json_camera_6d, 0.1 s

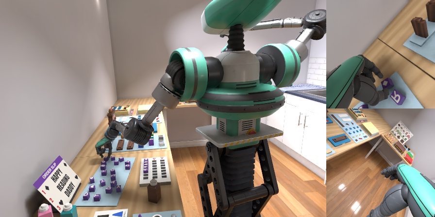R 384 -267 1257, 5 97 25, -30 -22 93, 96, tips 15 -12 123, 21 106 124, 4 106 125, -13 107 122, -28 104 102. L -343 282 1230, 6 97 25, 98 -1 -20, 15, tips 15 -26 124, 15 -68 125, 6 -44 74, -10 -40 66, -22 -39 59. Base. Camera 606, -5 -97 -25
{"right": {"position": [0.384, -0.267, 1.257], "rotation": [-0.952, 0.125, -0.280, -0.302, -0.224, 0.927], "gripper": 0.096, "thumb": [0.015, -0.012, 0.123], "index": [0.021, 0.106, 0.124], "middle": [0.004, 0.106, 0.125], "ring": [-0.013, 0.107, 0.122], "little": [-0.028, 0.104, 0.102]}, "left": {"position": [-0.343, 0.282, 1.230], "rotation": [0.194, -0.253, 0.948, 0.979, -0.006, -0.202], "gripper": 0.015, "thumb": [0.015, -0.026, 0.124], "index": [0.015, -0.068, 0.125], "middle": [0.006, -0.044, 0.074], "ring": [-0.010, -0.040, 0.066], "little": [-0.022, -0.039, 0.059]}, "base": [0.000, 0.000, 0.000]}

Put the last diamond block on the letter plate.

{"right": {"position": [0.385, -0.267, 1.257], "rotation": [-0.952, 0.125, -0.280, -0.302, -0.224, 0.927], "gripper": 0.096, "thumb": [0.015, -0.012, 0.123], "index": [0.021, 0.106, 0.124], "middle": [0.004, 0.106, 0.125], "ring": [-0.013, 0.107, 0.122], "little": [-0.028, 0.104, 0.102]}, "left": {"position": [-0.343, 0.290, 1.233], "rotation": [0.194, -0.254, 0.948, 0.979, -0.005, -0.202], "gripper": 0.012, "thumb": [0.016, -0.029, 0.124], "index": [0.015, -0.064, 0.125], "middle": [0.006, -0.043, 0.074], "ring": [-0.010, -0.040, 0.065], "little": [-0.021, -0.040, 0.059]}, "base": [0.000, 0.000, 0.000]}
